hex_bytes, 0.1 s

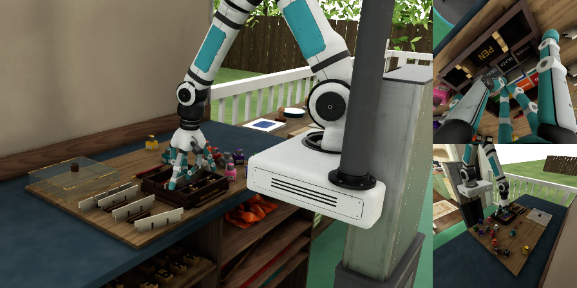R -73 494 1174, -5 100 3, -79 -6 61, 2, tips 0 -8 146, 97 -32 142, 6 8 148, -6 7 148, -95 -31 143. Base. Camera 560, 1 32 95, 100 -4 0

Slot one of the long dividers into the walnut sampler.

8017F6803800800800FFF800800800800800800800800800800800800800800800800800800
